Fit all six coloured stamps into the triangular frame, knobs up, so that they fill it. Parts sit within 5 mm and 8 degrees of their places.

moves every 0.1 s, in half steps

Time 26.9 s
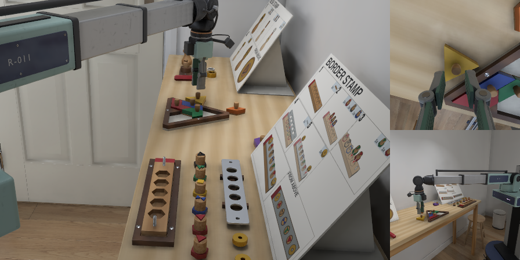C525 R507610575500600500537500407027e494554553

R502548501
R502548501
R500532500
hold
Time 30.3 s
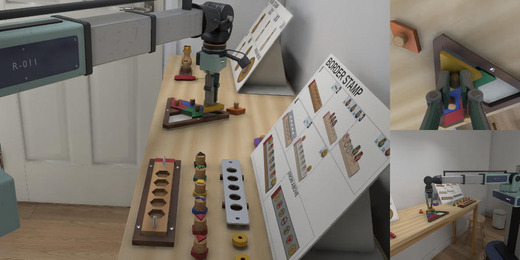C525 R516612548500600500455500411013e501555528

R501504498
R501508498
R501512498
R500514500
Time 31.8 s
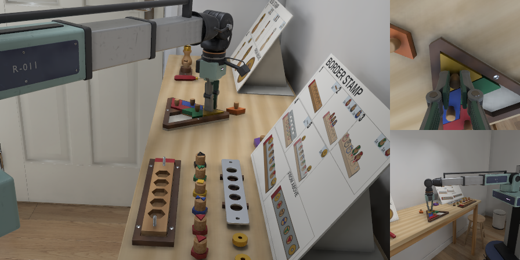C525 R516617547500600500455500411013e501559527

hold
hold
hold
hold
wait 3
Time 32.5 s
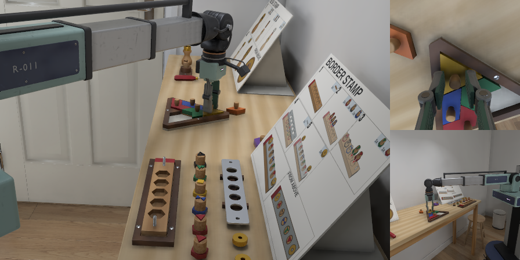C525 R516617547500600500455500411028e501560527

R500480500
R505462504
R531448516
R563450534
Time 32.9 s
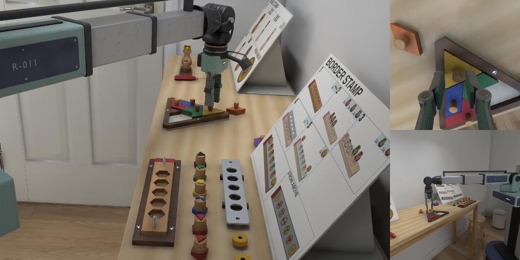C525 R518612549501600500455500411028e502556528

R590460549
R600476556
R584496547
R561514531
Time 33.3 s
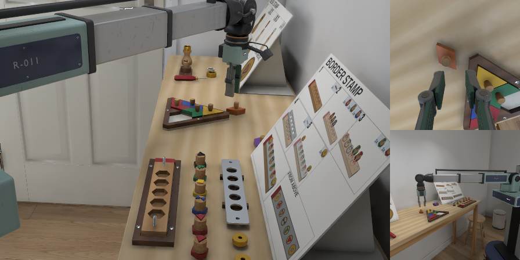C525 R533608557500600500455500411028e516551537

R533518516
hold
hold
hold
hold
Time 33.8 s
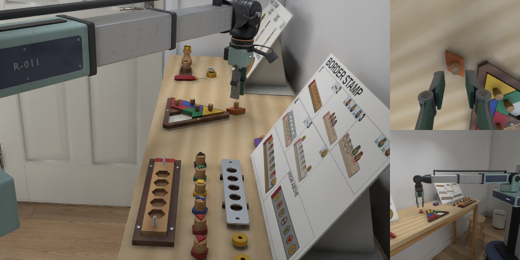C525 R536610558500600500455500411028e520553539

R500518500
R499536502
R499548502
R499548502
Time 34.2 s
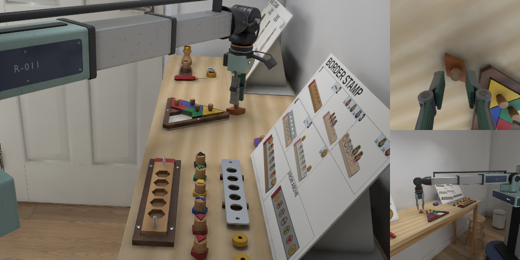C525 R535616558500600500455500411028e520557539

R500532500
hold
hold
hold
hold
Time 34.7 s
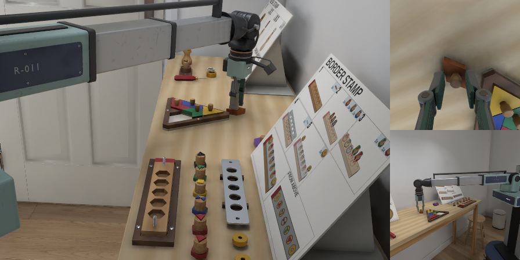C525 R536619558500600500455500411028e520561539

R500500500500500500472
hold
hold
hold
hold
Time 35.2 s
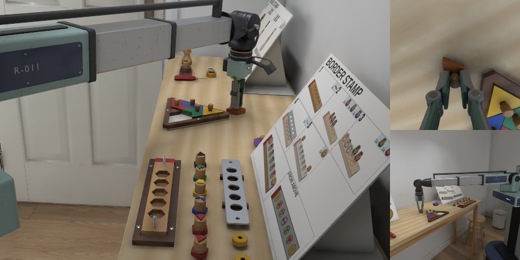C525 R536618558500600500455500411014e520561539

hold
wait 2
R500476500
R498450499500498500500
R484418491500490500500
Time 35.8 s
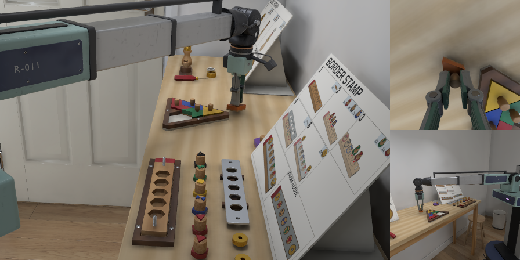C525 R535614558500600500455500411013e520558539

R463402478500478500500
R431414460500460500500
R404438443500444500500
R387466434499432502500
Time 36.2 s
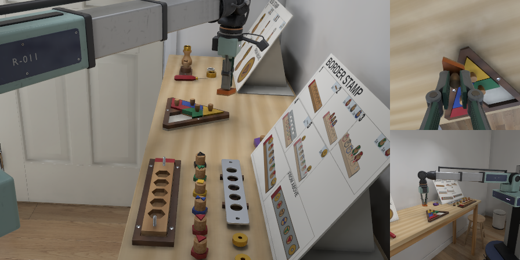C525 R524601552501600500476500403013e511546533

R379484429499428502500
R376496428499426502500
R376508428500426500500
R379526429500428500500
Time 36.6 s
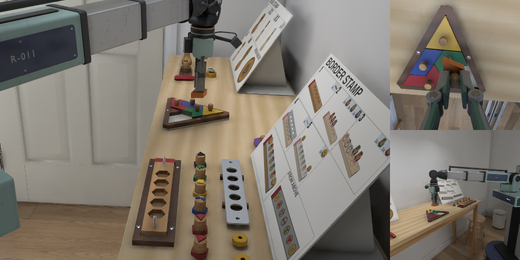C525 R507600542500600500512500401013e492545521

R388544434500432500500
R416558453500450500500
R450562472500468500500
R477548487
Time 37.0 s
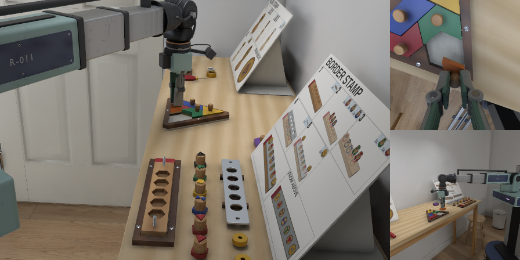C525 R491609532500600500544500410013e478552512

R493528496
hold
hold
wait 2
R500502500
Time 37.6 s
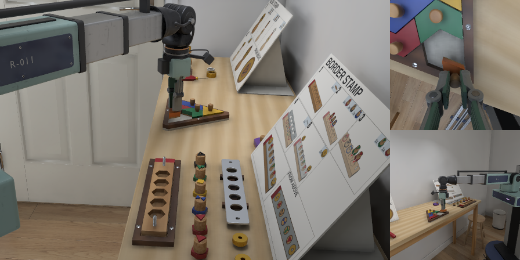C525 R491612532500600500545500411013e477555511

R500506500
R500510500
R500512500
R500514500
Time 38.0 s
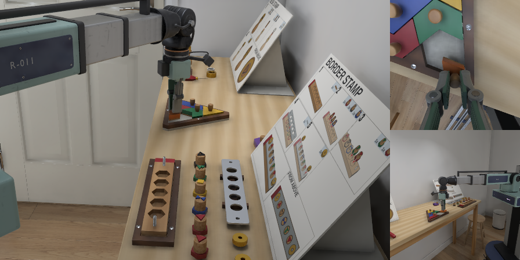C525 R491613532500600500545500411013e477556511

R500514500
R500514500
R500514500
R500514500
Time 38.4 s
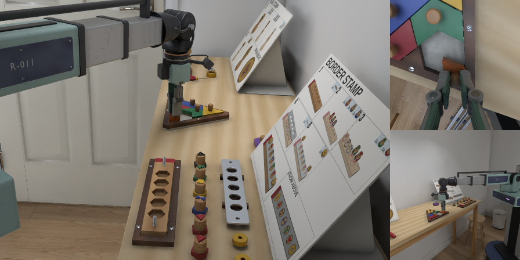C525 R491616532500600500545500411013e477558511

R500516500
hold
hold
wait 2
R500504500499500502514
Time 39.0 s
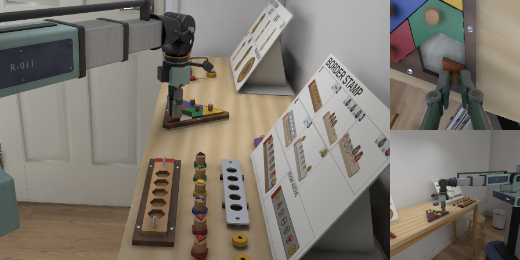C525 R491617532500600500545500411013e477559511

hold
hold
hold
hold
R501498498
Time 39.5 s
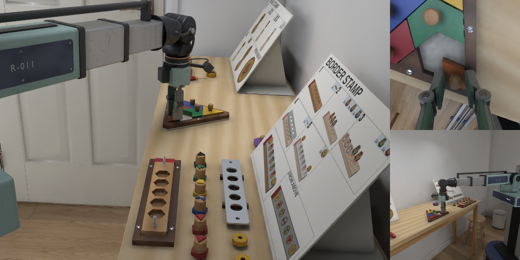C525 R491618532500600500545500411028e477560511

hold
hold
R500500500
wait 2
R502478501
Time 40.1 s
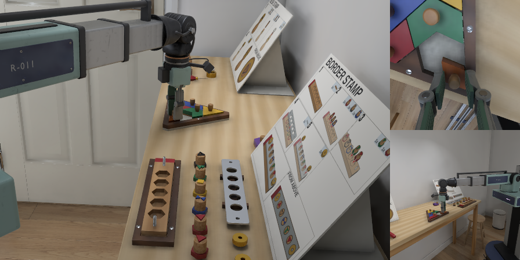C525 R491617532500600500545500411028e478559511

R510456495501500498500
R543444478501502496500
R579450455502506494500
R609464439502508492500
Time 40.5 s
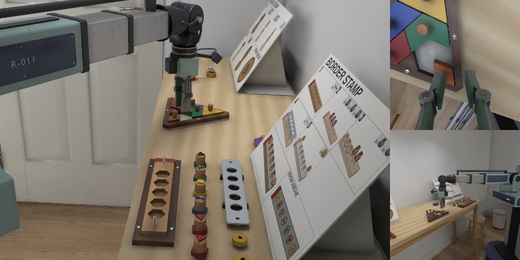C525 R498609528502600501543500410028e481553508

R622478431502508492500
R627484428503508490500
R629490427503510490500
R629492427503510490500
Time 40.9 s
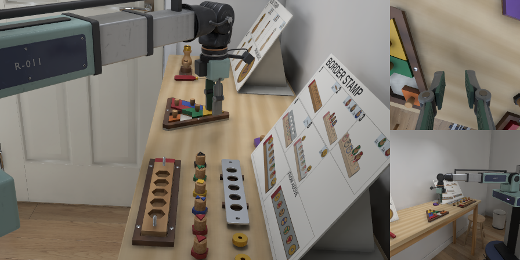C525 R516607518506600502539500408028e496551498

R629496427503510490500
R629500429503508490500
R624506429503508490500
R604516442502508492500
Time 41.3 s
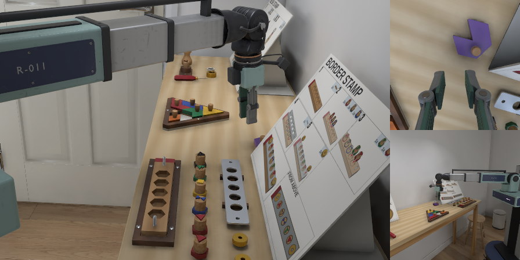C525 R540607505511599504534500406028e512551488

R576524457502506494500
R543520476
hold
hold
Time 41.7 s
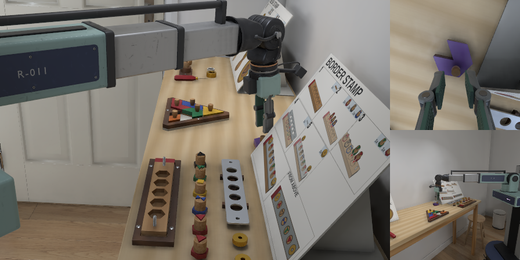C525 R547610501513599505532500405028e520553483

hold
hold
R500518500
R502536501
R502548501
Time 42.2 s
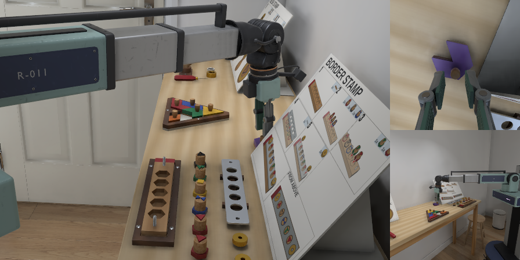C525 R547612501513599505532500405028e520555483

R502548501
R500532500
hold
hold
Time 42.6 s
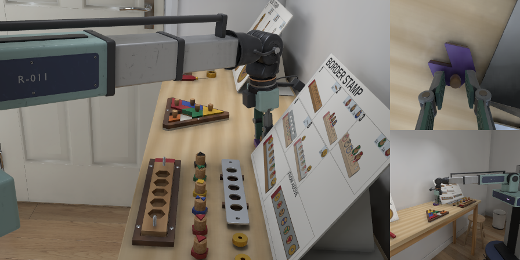C525 R547618501513599504532500405028e520561483

hold
hold
R500500500500500500472
hold
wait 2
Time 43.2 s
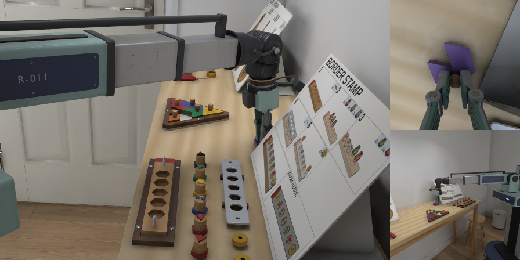C525 R547618501513599504532500405014e520561483

hold
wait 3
R500476500
R497450501500498500500
R489420509500480500500
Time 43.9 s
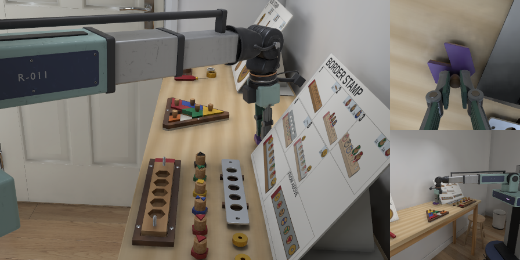C525 R547614501513599505533500406013e520558483

R476410518500458500500
R463422532500430500500
R450446541500410500500
R444470547500396500500
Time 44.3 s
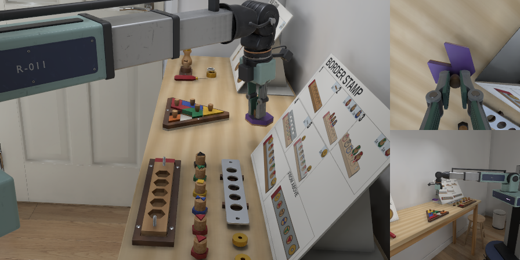C525 R542603505511599508560500420013e516547485

R439482550500390500500
R439486550500388500500
R439490550500388500500
R439494550500388500500
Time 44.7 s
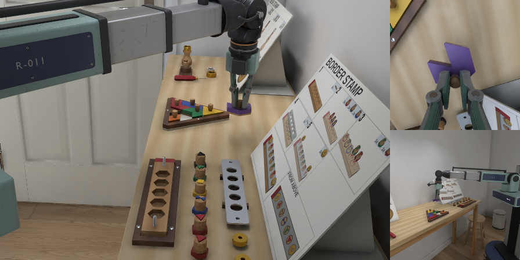C525 R531600514504599513597499477013e511545489

R440496551502388501500
R440498551499388502500
R440500551499388502500
R439502550500388500500
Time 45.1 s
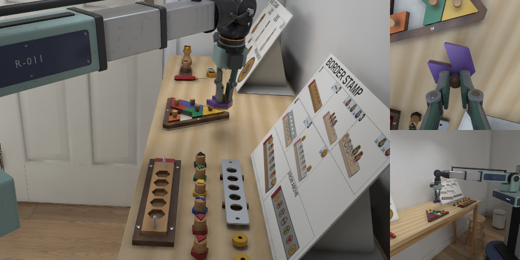C525 R521599522495599512592500539013e507544497

R438504552502388501500
R438506552502388501500
R440508553500390500500
R439510550500390500500
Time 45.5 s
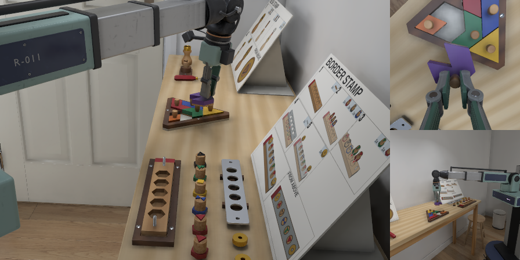C525 R511600531489599507552500585013e502545506

R439514550500390500500
R439524550499388502500
R443536549499394502500
R455550538499416502500
